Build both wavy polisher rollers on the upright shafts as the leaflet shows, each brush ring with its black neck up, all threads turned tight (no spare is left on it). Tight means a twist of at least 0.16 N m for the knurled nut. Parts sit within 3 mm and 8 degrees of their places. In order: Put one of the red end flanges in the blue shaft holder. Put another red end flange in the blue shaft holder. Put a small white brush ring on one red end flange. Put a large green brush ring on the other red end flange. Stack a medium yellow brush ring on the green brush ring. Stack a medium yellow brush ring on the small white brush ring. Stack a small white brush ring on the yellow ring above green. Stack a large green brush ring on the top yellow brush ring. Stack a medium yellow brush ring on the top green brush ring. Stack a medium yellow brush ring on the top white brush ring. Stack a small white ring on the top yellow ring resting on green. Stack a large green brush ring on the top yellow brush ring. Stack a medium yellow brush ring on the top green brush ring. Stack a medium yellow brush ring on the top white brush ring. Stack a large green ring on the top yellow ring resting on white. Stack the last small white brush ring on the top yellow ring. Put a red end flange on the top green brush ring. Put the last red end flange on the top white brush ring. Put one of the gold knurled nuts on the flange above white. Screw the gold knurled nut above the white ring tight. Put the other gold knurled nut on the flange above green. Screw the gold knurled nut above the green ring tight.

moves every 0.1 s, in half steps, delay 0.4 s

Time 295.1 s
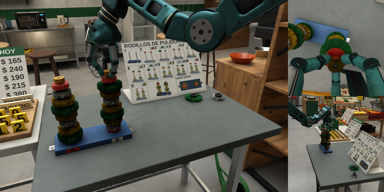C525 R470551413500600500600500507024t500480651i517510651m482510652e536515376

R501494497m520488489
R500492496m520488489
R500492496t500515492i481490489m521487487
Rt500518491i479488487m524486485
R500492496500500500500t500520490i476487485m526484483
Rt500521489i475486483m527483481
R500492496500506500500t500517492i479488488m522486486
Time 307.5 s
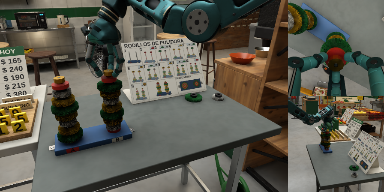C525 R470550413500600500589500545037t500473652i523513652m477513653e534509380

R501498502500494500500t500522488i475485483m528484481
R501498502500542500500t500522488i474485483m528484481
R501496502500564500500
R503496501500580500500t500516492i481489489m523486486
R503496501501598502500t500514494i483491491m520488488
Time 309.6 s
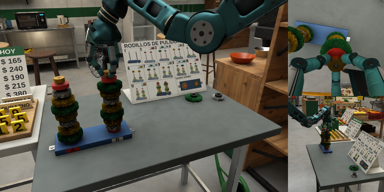C525 R469551413500600500600500500025t500479652i517510652m482511652e536515375

R501494497500550500500t500504498i494497497m506496497
R501492497500578500500t500499500i501500500m499500500
R501494497500556500500t500498500i501501500m499501500
R500496496502510499500t500498500i501501500m499501500
R501500497502454499500t500497500i501500500m498501500
R502502499500412500500t500497500i502501499m497502500
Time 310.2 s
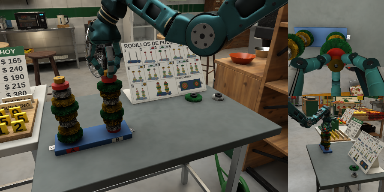C525 R469551413500600500599500485025t500479652i518510652m482511652e536516374

R502502504500394500500
R501500502500400500500
R500498500498440501500t500499500m498501500
R500500500498480501500i501501501
Rt500499501
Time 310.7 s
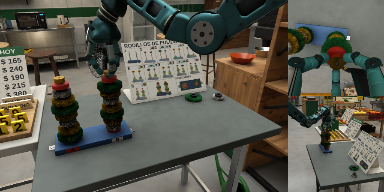C525 R469550412500600500600500505033t500475652i522512652m478512653e536516374

hold
Rt500499500
Rt500499500
R501502502i501500500
R501504502
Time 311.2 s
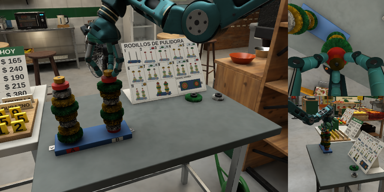C525 R469550413500600500591500541037t500473652i523513652m476514653e535510379

R501504502
hold
hold
R500498500500454500500t500502500i498499500m502499500
R500498500500412500500t500505500i495497500m504497500
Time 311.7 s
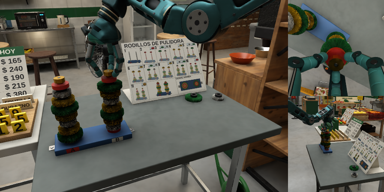C525 R470550413500600500592500540038t500472653i524514653m476514653e535510379

R498498501500410500500t500505500
R498500501500424500500t500505500i495497500m505497500
R500500500500434500500t500503499i496498499m504498499
R502498499500478500500t500511495i487492493m514492493
R502498499500530500500t500519491i477487486m523487486
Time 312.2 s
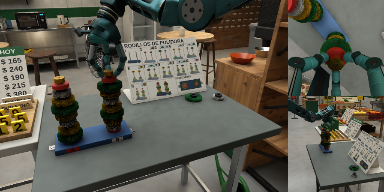C525 R470550413500600500569500573033t500475653i522512653m478513653e532504383

R502500499500558500500t500523488i473484481m528484481
R502498499500576500500
R502498499500594500500i474485483
R502498499500606500500
R502498499500610500500
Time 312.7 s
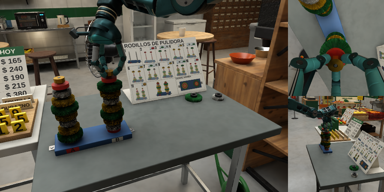C525 R469551413500600500555500584024t500479652i517510652m482511652e529496386

R501496497501586502500
R501496497501542502500
R501496497501512502500
hold
hold
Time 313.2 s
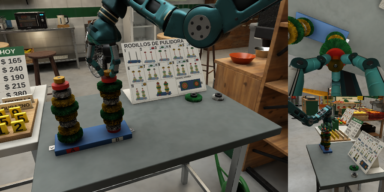C525 R470551413501600499599499511024t500480651i517510651m482511652e536513378

R501498497502544499500t500511495i486492493m515491492
R501498497502582499500t500501500i499500500m501500500
R499496498500562500500t500499500i501500500m499500500
R499498498500516500500t500499500i501501500m499501500
R500500500500458500500t500498499i501500499m498501499
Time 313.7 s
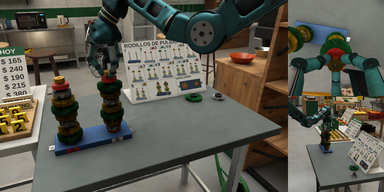C525 R470551413500600500600500497024t500480651i517510651m482511652e537516375

R500500500500414500500t500498500i501500499m498501500
R501500502500396500500t500497499i501501499m497502500
R501500502500400500500m498501500
R500498500498436501500t500498500i502501500
R500498500498476501500i502501501m499501501
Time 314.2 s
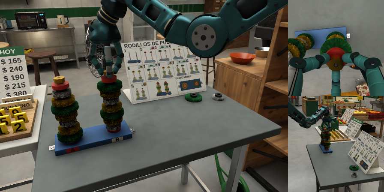C525 R470550413500600500599500483030t500477652i520511652m480512652e536517373

R500500500500496500500t500499501i502501501
Rt500499501i502501501
R500500500500494500500t500501501i499499501m502499500
R500500500500456500500t500504500i496498500m505497499
R501500502500418500500t500505500m505497500
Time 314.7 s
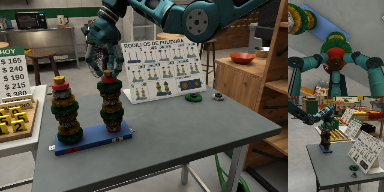C525 R470550413500600500591500541035t500474652i522513652m477513652e535510380

R499500503500412500500t500505500i495497500m504497500
R498500501500424500500t500502499i498499499m502499499
R498498501500434500500t500509496i488493494m513492493
R500498500500476500500t500517491i478488487m523487486
R502498499500530500500t500515493i481489489m520489489
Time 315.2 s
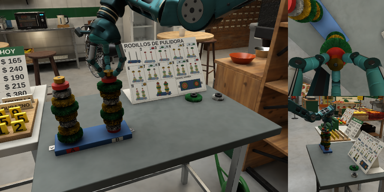C525 R470550413500600500569500573029t500477653i520511652m480511653e532504383

R501496497498560501500t500515493i483490490
R501496497500576500500
R501498497500592500500
R501498497501604502500t500517492i480489488m521488487
R499496498501610502500t500519490i478487486m523486485
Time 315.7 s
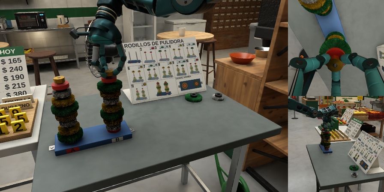C525 R470551413500600500555500584024t500478652i517510651m482510651e529496386

R499496498500586500500t500522489i475486484m526485483
R497496499501542502500
R497496499t500521489
hold
R497496499500500500500
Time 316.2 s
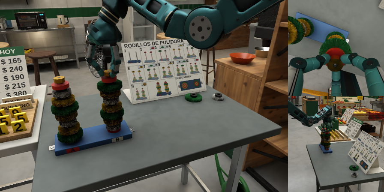C525 R470551413500600500599500511024t500479652i517510651m482510651e536513377

hold
hold
R497496499500544500500t500511495i487492493m514492493
R497496499500582500500t500499500i499500500m501500500
R497496499502562499500i501500500m499500500
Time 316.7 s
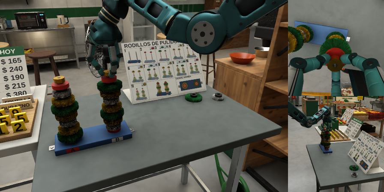C525 R470551413500600500600500500024t500479651i516509651m483510651e537516375

R497498499502514499500t500499500i501501500m499501500
R498500501499456498500t500498499i501501499m499501499
R501500502499414498500t500497500i501500499m498501499
R499500503500394500500t500497500
R500500500500398500500t500499500
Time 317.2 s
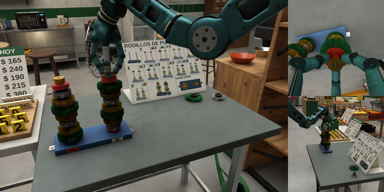C525 R470550413500600500593500462028t500477652i519511652m481511652e536518372

R500500500498436501500i502501500m499501500
R500500500498476501500
Rt500499501i502501501m499501501
Ri502501501m498501501
R502500499500494500500t500500501i499500501m500500501
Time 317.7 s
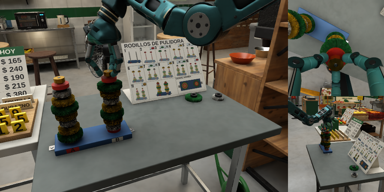C525 R470550413500600501593500537032t500474651i520512651m479512651e535512378

R501500502500456500500t500504500i496498500m503498500
R501500502500418500500t500505500m504498500
R498498501500414500500t500505500i496498500m504498500
R500500500500424500500t500499500m504498500
R500500500500434500500t500508496i490494495m510494495
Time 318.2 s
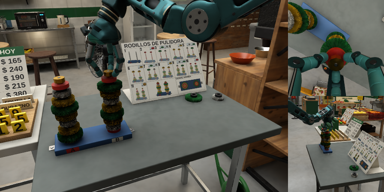C525 R470550413500600500589500546035t500474652i522513652m477513652e535510380

R500498500500476500500t500517492i480488488m521488488
R499498498500530500500t500522489i475485483m525486483
R499498498498560501500t500516493i482489489m518490489
R499496498500576500500m517490490
R499496498500592500500t500518492i480488488m520488488
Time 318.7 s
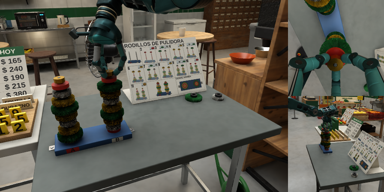C525 R470550413500600501540499592026t500477652i518510652m482511652e528493386

R499498498500604500500t500516492i482489489m518489489
R499498498501610502500t500518492i480488488m520488488
R497496499501586502500t500520491i478487486m523487486
R497496499501542502500t500522489i475485483m525485484
R497496499502512499500
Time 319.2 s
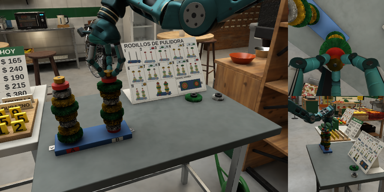C525 R470551413501600500583500556024t500478652i516510651m482510651e533507382

hold
hold
R498496501500544500500t500511495i487492493m513492493
R498496501500580500500t500499500i499500500m501500500
R497496499502562499500i501500500m499500500
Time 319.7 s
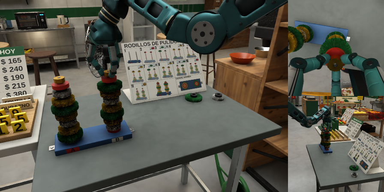C525 R470551413500600500600500500024t500479652i516509651m483510651e537516375

R496498500502514499500t500499500i501501500m499501500
R498500501502458499500t500498500i501500499m499501499
R501500502499414498500t500497500i501500499m498501499
R500500504499394498500
R499500503500398500500
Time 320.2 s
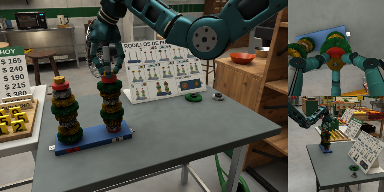C525 R470550413499600500593500462028t500477652i519511652m481511652e536518372

R500500500499436503500i502501500m498501501
R500500500498476501500
hold
Rt500499500i502501500
R502500499500494500500t500502501i499500501m501499501
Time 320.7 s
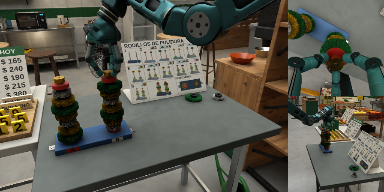C525 R470550413501600500595499531033t500474652i520512652m479512651e535512378

R500502500500456500500t500504501i497498501m503498501
R500502500500418500500t500504500
R498498501500412500500t500506500i496498500m505497500
R500498500500424500500t500501500i495497500m505497500
R501498502500436500500t500507497i492495496m509495496
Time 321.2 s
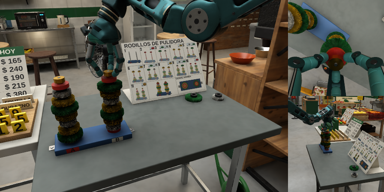C525 R470550413500600500589500546035t500474652i522513652m478513652e535510380

R501498502500478500500t500519491i478488487m523487486
R501500502500528500500t500529483i468481475m534481474
R501498502500558500500t500529483i467481475m534480473
R501498502500576500500t500529483i467481474m535480473
R501498502500594500500t500529482i466480473m535480472
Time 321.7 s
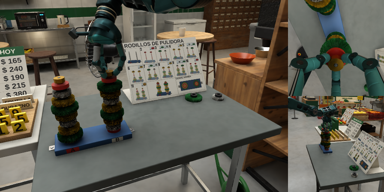C525 R470550413500600500540500592026t500478653i518510653m481511653e528492386

R503496501501606502500t500526484i469482476m533481475
R503496501501610502500t500529482i466480472m536479471
R503496501501586502500
R502496499501542502500i466480473
Rt500527484i468482476m533481474
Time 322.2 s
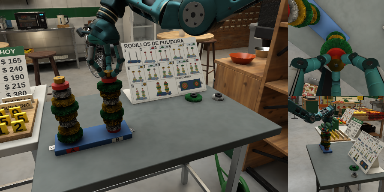C525 R469551413501600500588499548023t500480652i517510652m482510652e533507382

Rt500528484i467481475m534480473
Rt500523488i473484481m529483480
Rt500521489i475486483m526485482
hold
R502494499
R504492498
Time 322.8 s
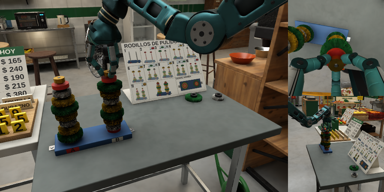C525 R469551413500600500600500501024t500480652i517510652m482510652e537516375

R504492498500502500500i474485482m527484481
Rt500525486i470483479m531482478
R504492498500500500500t500528484i467481475m534481474
R502492499500500500500t500527485i468482476m533481475
R504492498500532500500t500513494i484491491m516491491
R504492498500574500500t500499500i500500501m500500501
R504492498501570502500t500499500i501501500m499501500
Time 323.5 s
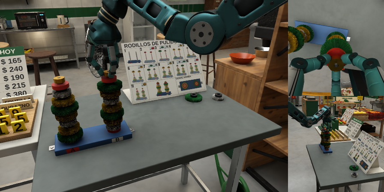C525 R469551413500600500600500500024t500480652i517510652m482510652e537516375

Rt500499500i501501500m499501500
R504498498502474499500t500498500i501501499m499501499
R502502499501424497500t500497499i502501499m497502499
R501502502499398498500t500496500i504502500m496502500
R499500503498394501500t500496500
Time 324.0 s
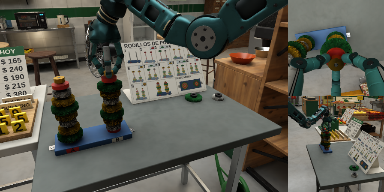C525 R469550413500600500593500464028t500478652i519511653m481511653e536518372

R498500501498422501500t500498500
R500500500498466501500
Rm499501500
R502500499500500500500
hold
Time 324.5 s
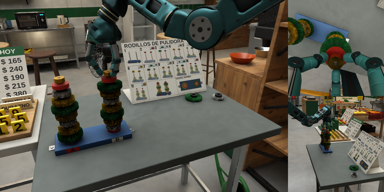C525 R470550413500600500597500526036t500473652i523513652m477513652e536513378

R500500500i499500500m501499500
R500500500500468500500t500506500i496498500m504498500
R500500500500424500500t500510500
R498500501500408500500i496498500m504498500
R498498501500416500500t500501500i496498500m504497500
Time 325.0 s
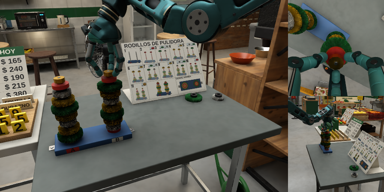C525 R470550413500600500591500541038t500472652i523514652m476514652e535510380

R501500502500428500500t500497500i499500500m504498500
R503498501500476500500t500505498i496497498m504497498
R502498499500534500500t500518492i482490490m518489489
R502500499500568500500t500527487i473484483m527484482
R502498499500588500500t500524488m526485483
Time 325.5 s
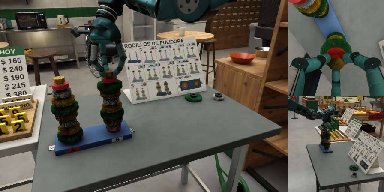C525 R469550413500600501554500584028t500479653i520512653m480512653e529498385

R503498501500604500500t500526486i472483481m529483480
R504498500500610500500t500528483i469482477m532481476
R504498498501606502500t500531481i467480473m535479472
R504498498501570502500m534479472
R504496498501528502500i467480474m534479472
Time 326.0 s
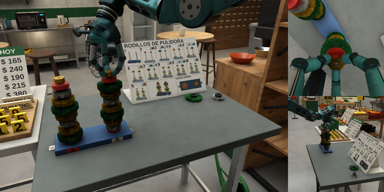C525 R469550413500600500575499566024t500480652i518510652m482510652e532505382

R504496498500506500500i467480474m534479472
hold
R504496498500506500500t500525486i473483481m529482480
R504496498500540500500t500510495i489493494m512493494
R504496498502578499500t500499500i500500501m500500501
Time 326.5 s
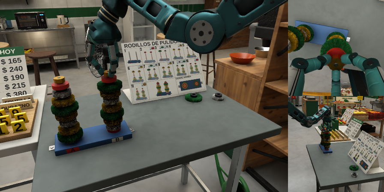C525 R469550413500600500600500501023t500481652i517510651m482510652e537515375

R503496496502564499500t500499500i501500500m499500500
R501498497500520500500t500499500i501501500m499501500
R500500500500464500500t500499499i501501499m498501499
R500500500500424500500t500497499i503502499m496502499
R500498500500436500500t500496500i504502500m496502500
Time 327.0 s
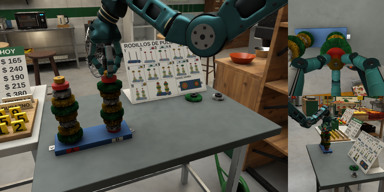C525 R470550413500600500596500472025t500479652i518510652m481511652e536517373

Rt500496500
R500500500500496500500
Rt500499500
R500500500500496500500t500502500i499500500m501500500
R500500500500460500500t500508500i494497500m506497500
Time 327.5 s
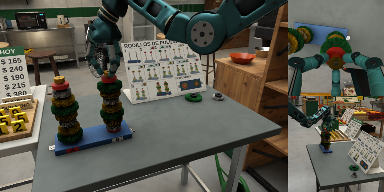C525 R470550413500600500600500499034t500474652i522513651m478513652e536515375

R501500502500418500500t500502500i498499500m502499500
R501500502500396500500t500511496i486492494m515492494
R499498503498402501500t500499500i501500500m502499500
R499498498498472501500m502499501
R500498500500556500500t500509496i489494495m511494495
